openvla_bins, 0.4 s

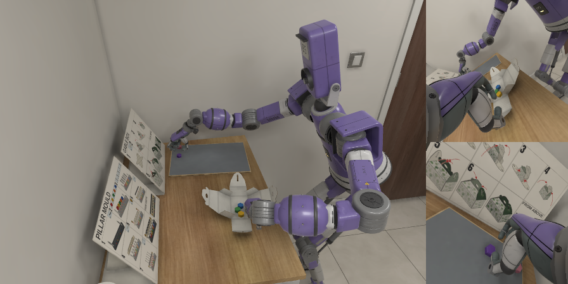R -186 50 1609, 3 84 54, -100 5 -3, 20, tips 17 23 106, 17 72 108, 6 43 74, -10 40 66. L 158 288 1082, 1 76 65, 10 65 -75, 10, tips 18 -29 106, 18 -65 108, 6 -43 74, -10 -40 66. Base. Camera 948, -3 -84 -54

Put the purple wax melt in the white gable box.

128 130 129 128 128 128 52 128 128 128 128 128 128 128 128 128 128 128 128 128 128 128 128 128 128 28 128 128 128 128 128 128 128 128 128 128 128 128 128 128 128
